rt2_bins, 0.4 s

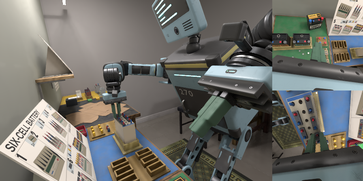R 506 -140 146, 1 1 -100, 100 0 1, 13. L 495 342 284, 69 -17 -70, -24 -97 0, 0. Base. Camera 675 485 408, -41 -88 -22, -89 44 -10

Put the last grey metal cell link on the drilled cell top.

0 128 128 119 127 129 128 254 128 128 128 128 128 128 254 128 128 128
